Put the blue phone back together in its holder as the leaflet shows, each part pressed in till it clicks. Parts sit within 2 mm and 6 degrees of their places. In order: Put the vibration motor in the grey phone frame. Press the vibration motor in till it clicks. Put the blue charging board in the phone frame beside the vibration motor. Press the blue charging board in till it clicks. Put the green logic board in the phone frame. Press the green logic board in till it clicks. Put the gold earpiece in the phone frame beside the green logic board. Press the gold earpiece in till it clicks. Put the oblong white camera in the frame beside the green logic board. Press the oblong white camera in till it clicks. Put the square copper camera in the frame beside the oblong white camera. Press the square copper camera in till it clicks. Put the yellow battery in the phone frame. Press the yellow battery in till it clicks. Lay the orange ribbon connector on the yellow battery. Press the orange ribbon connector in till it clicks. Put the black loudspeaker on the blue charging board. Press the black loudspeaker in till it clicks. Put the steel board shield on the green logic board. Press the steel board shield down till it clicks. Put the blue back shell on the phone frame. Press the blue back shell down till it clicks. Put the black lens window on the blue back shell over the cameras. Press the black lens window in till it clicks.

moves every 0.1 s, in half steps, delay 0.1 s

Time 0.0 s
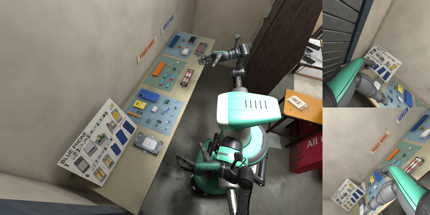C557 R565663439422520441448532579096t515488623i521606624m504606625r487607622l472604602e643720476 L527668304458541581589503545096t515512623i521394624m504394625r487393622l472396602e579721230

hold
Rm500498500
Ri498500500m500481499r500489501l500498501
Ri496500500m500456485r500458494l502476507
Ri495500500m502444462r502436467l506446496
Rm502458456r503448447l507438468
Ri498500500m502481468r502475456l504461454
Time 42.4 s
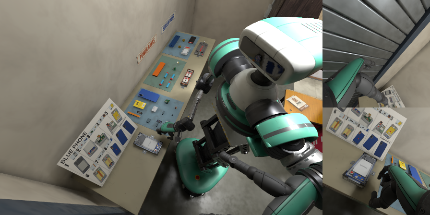C557 R499736351482597485410490542024t516520607i516574607m506543574r490540566l479539559e566696426 L523579259419541542547503588096t515512623i521394624m504394625r487393622l472396602e632617233

R511498608505502516500t500501500i500499500e527456595
R510500607511504510500i500500501e520450587
R508502606512504504500i500500501
R507504607510502498500i500501500
R507506607507502495500i500500499
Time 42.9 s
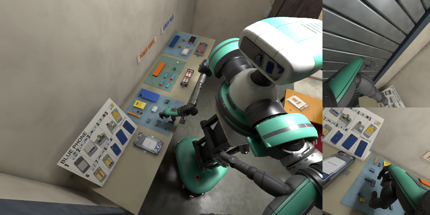C557 R501735380469595490413476543024t516520606i516574608m506544574r490540566l478539560e572684452 L523579259419541542547503588096t515512623i521394624m504394625r487393622l472396602e632617233

R506508609504502493500e496410577
R505510611497500492500e485390576
R505514611486498493500t500499500e476368571
R506518609479498493500e463356557
R506520596473498495500
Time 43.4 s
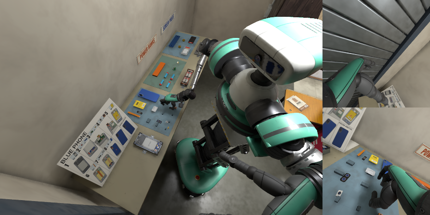C557 R503738409474596488412482543024t516520606i516574607m506544574r490540566l478539560e570656473 L523579259419541542547503588096t515512623i521394624m504394625r487393622l472396602e632617233

R504522579472498497500
R503520554477498497500
R501514532484498496500
R502508514492500498500
R500502504
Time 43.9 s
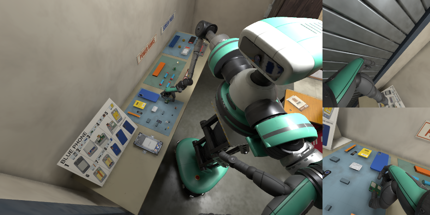C557 R504743427478592467410494543024t516520606i516574607m506544574r490540566l478539560e562634477 L523579259419541542547503588096t515512623i521394624m504394625r487393622l472396602e632617233

hold
hold
hold
R500508500
R500516500
R500520500
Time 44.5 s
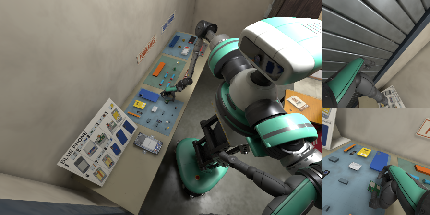C557 R504744427478592467410495544024t516520606i516574607m506544574r490540566l478539560e562635477 L523579259419541542547503588096t515512623i521394624m504394625r487393622l472396602e632617233

R498520499500498500500
R499518502
R500514500
R500508500
hold
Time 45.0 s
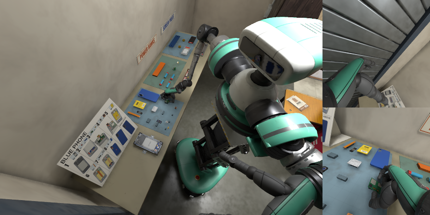C557 R504748427479592466410495543024t516520606i516574607m506544574r490540566l478539560e566640477 L523579259419541542547503588096t515512623i521394624m504394625r487393622l472396602e632617233

hold
hold
Rt501504500i501495500
hold
hold
Rt500503500i500496501
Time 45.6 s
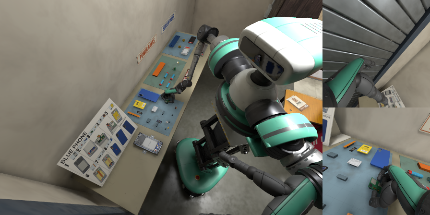C557 R504749427479592466410495543019t517523606i517570607m506544574r490540566l478539560e566641477 L523579259419541542547503588096t515512623i521394624m504394625r487393622l472396602e632617233

Ri500496501
Rt500501500i499500500
Rt500500499i500498498l501500499
Rt500502499i500497498m500500497r500500497l501500497
Ri501496499
Rt500503499i500496499m500500497r500500497
Rm500500497r500500497l500500498
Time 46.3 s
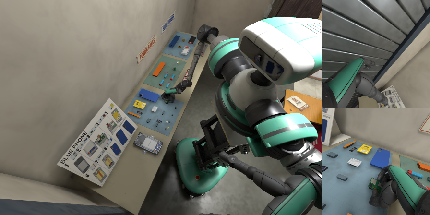C557 R504749427479592466410495543016t517524606i517568607m506544571r490540563l479539557e566641477 L523579259419541542547503588096t515512623i521394624m504394625r487393622l472396602e632617233

Rm500500497l500500498
R500500500i501495499m500500497r500500497l500500498
Rm500500497r500500497l500501498
hold
Rm500500497r500501498l500501498
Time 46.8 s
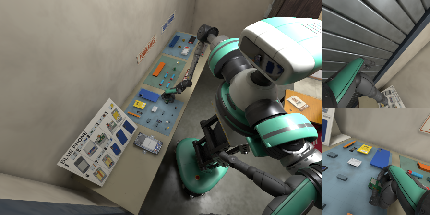C557 R504749427479592467410495543016t517525606i517568608m506544567r490540559l479540554e566641477 L523579259419541542547503588096t515512623i521394624m504394625r487393622l472396602e632617233

hold
hold
R500494500m500501500r499501499
R499486497
R497482492504502500500
R494482486511502501500
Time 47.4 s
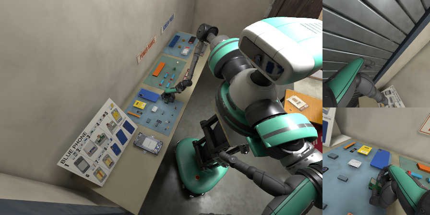C557 R504747427479592467410494543016t517525606i517568608m506545565r490541557l478541552e565639477 L523579259419541542547503588096t515512623i521394624m504394625r487393622l472396602e632617233

R486478470519502503500
R478474452525502504500
R466474432529504506500
R458476417527504509500
R455480409521502511500
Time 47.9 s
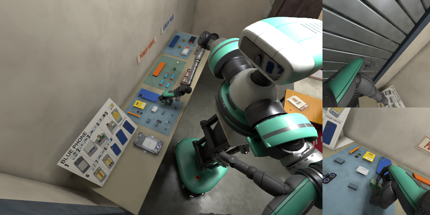C557 R498741416474596486412483544016t517525606i517568608m506545565r490542557l478541552e568650475 L523579259419541542547503588096t515512623i521394624m504394625r487393622l472396602e632617233

R454484408516502513500
R454490408507500513500e486594427
R451492409499500511500
R451494409494498508500
R453496410492498507500
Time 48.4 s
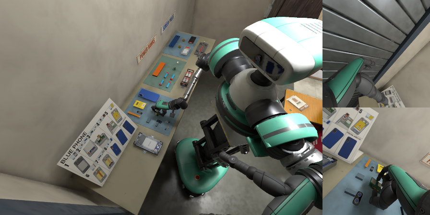C557 R485738391465593494415471543016t517525606i517568608m506545565r490542557l478541552e568679457 L523579259419541542547503588096t515512623i521394624m504394625r487393622l472396602e632617233

R452498411490498502500
R452500411491498495500e456536425
R450502410498498487500e445528419
R447504411501498480500
R450508415506498476500
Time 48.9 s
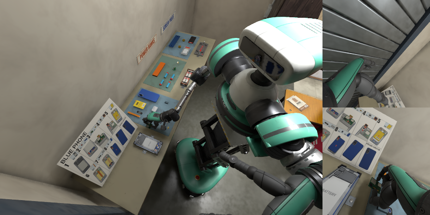C557 R472738367470595489413477543016t517525606i517568608m506545565r490542557l478541552e558691436 L523579259419541542547503588096t515512623i521394624m504394625r487393622l472396602e632617233

R455510422512500473500
R464510436514500473500
R473508452512500477500
R485506472511500483500
R491504486507500490500
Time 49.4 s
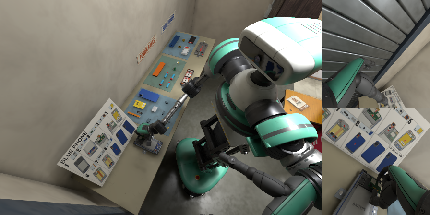C557 R463741350492600499409493541016t517525606i517568608m506545565r490542557l478541552e543691410 L523579259419541542547503588096t515512623i521394624m504394625r487393622l472396602e632617233

R496502495503500495500
hold
Rt500501500i501495497r500501500
hold
hold
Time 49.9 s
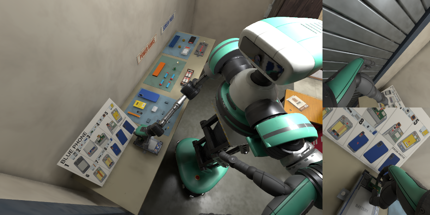C557 R462741349496600501409496541016t517525607i518568608m506545565r490542557l478541552e540690406 L523579259419541542547503588096t515512623i521394624m504394625r487393622l472396602e632617233

R500502500503498499500
R500502500504498500500
R500502500507498499500
R500504500508498497500
R500504500508498497500
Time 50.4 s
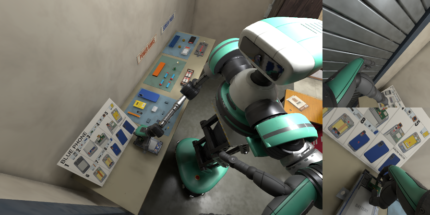C557 R462742349496600505408495540017t518524607i518567607m506545565r490542557l478541552e540690405 L523579259419541542547503588096t515512623i521394624m504394625r487393622l472396602e632617233

R501504498
R501506498503500499500
R500510500
hold
hold
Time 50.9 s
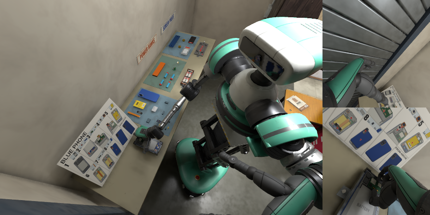C557 R462744349498600509408494539017t517524607i518568607m506545565r490542557l478541552e539689403 L523579259419541542547503588096t515512623i521394624m504394625r487393622l472396602e632617233

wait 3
Ri500497499
Rt500500501i500499500
Rt500499500i500501500
Rt500498500i500502500
Rt500497500i500503500
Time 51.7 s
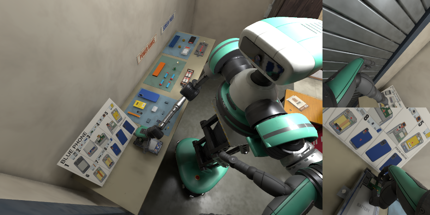C557 R462744349498600509408494539017t517524607i517568608m506545565r490542557l478541552e539689403 L523579259419541542547503588096t515512623i521394624m504394625r487393622l472396602e632617233

Rt500496500i500504500
Rt497491501i499508500m500499504r500499502l500500502
Rt495484508i498513508m500499505r500498504
Rt498486509i498511509m500500506r500497504l501498505
Rt498491508i499508508m500500505r500499505
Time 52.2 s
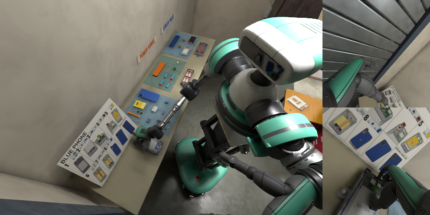C557 R462743349497600509408494539032t514515610i516579612m506544569r490541560l478541554e539689403 L523579259419541542547503588096t515512623i521394624m504394625r487393622l472396602e632617233

Rt498493504i499503502m500500504r500500504l500499504
Rt498492503r500501503l500500502
Rt499492503m500500502r500500502l500500502
Rt501491503
R504510505t503491502r500500501
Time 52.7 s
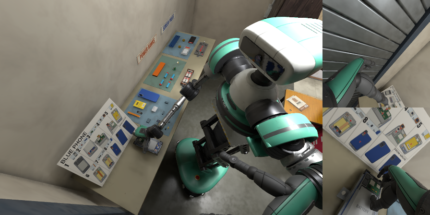C557 R462742349498600508408495539037t512512615i515585616m506544574r490540565l478539559e539689403 L523579259419541542547503588096t515512623i521394624m504394625r487393622l472396602e632617233

R504504505
R506496501t503492501
R510488498t503494500
R514486496500500500500
R516490495495500497500t500504499
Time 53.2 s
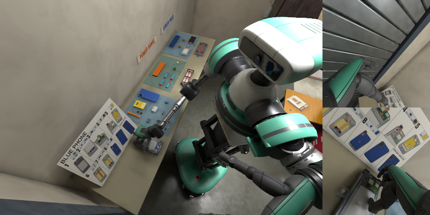C557 R463740349498600508408495539046t516504616i515585616m506544574r490540566l479539560e539689404 L523579259419541542547503588096t515512623i521394624m504394625r487393622l472396602e632617233

R519494494490502493500t499505500e503502508
R519498494488502489500t498505500
R515500492488502489500
R514502494489502492500
R513502493492502494500
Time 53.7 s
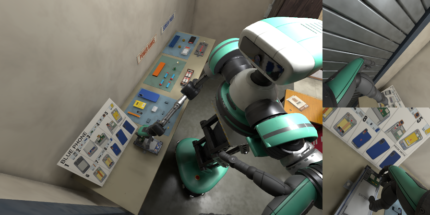C557 R468739347505600500409504540040t515509616i515585616m506544574r490540566l479539560e541690406 L523579259419541542547503588096t515512623i521394624m504394625r487393622l472396602e632617233

R512506495
R511512497
R505516498
R504522500
R506530501i501499501
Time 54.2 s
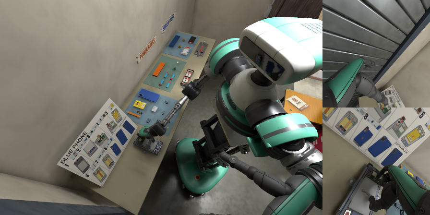C557 R470741346506600497409507541040t515509616i514585615m506544574r490540566l479539560e542691406 L523579259419541542547503588096t515512623i521394624m504394625r487393622l472396602e632617233

R508538502
R508544502
R511544501499498493500i501500504
R511542501i501501506
hold
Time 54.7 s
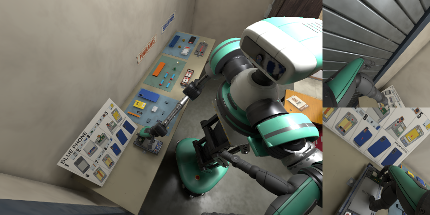C557 R470742346502600497409503541040t515509616i514584612m506544574r490540566l479539560e543691406 L524579260419540542547503588096t515512623i521394624m504394625r487393622l472396602e632617233

Ri502501507
hold
Ri502502507
Ri502502507
R509538500t501506491i501494495
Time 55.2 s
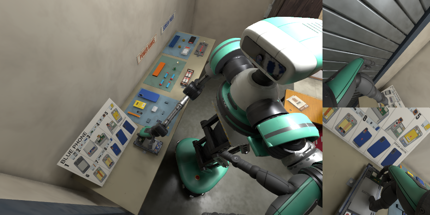C557 R470742346501600497409502541040t515509616i515583614m506544574r490540566l479539560e543692406 L524579260419540542547503588096t515512623i521394624m504394625r487393622l472396602e632617233

R509526500t502512490i502488493
R508510502t502512492
R506482501497500492500t502510497i502487498
R509466505496500503500t501510500i501490500
R517470511494498515500t501508500i501495500
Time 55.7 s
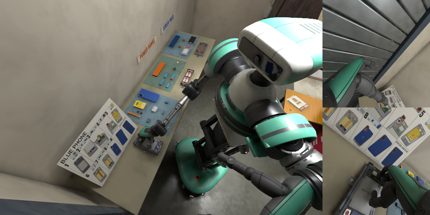C557 R471741346505600496409506541019t517523606i517570608m506544574r490540566l479539560e543692406 L522579259419541542547503588096t515512623i521394624m504394625r487393622l472396602e632617233

R526482518491498525500i500495500e530510554
R533488524489498530500t500504500i500496500
R541490530490498533500t499495499i500497499m500500499
R551492536490496533500t500498499i501495498m500500497r500500497l501500498
R564494545492494528500t500501500i500499500m500499500r500500501l501500500
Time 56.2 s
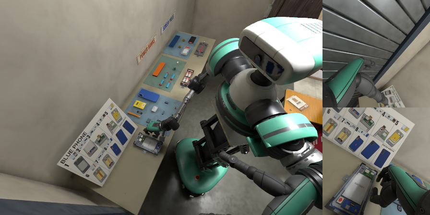C557 R478736352480597488409486539010t517528606i518563608m506544574r490540566l479539560e553694420 L523579259419541542547503588096t515512623i521394624m504394625r487393622l472396602e632617233

R578500554499492515500t501503500m500500501r500500501e553484584
R580508558509492500500l500500501e541478573
R575516555517492484500t500501499i500497499m500501500r500500499l500500499e528480553
R563524547521494477500t500501500i500499500m500500501r500501500l499500500e518486534
R550532538520496479500t500502500i500498499m499500500r500500499l500500499
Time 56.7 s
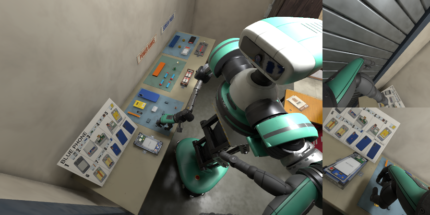C557 R498738366478597492407482532007t518531606i518561608m506544574r490540566l479539559e565691440 L523579259419540542547503588096t515512623i521394624m504394625r487393622l472396602e632617233

R535532528518498482500t500501501i500501501m500500501r500500501l500500501
R523528517514498487500i500501500
R511518508
R504508505504500497500
hold
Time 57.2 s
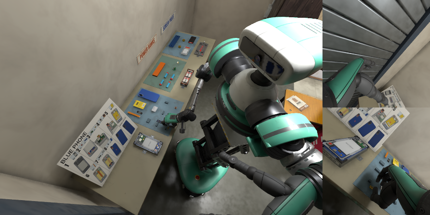C557 R506744372489599503405489528006t518532607i518562608m506544575r490540566l478539560e567690442 L523579259419541542547503588096t515512623i521394624m504394625r487393622l472396602e632617233

hold
hold
hold
R501508498
R501516498498498499500
R500520500
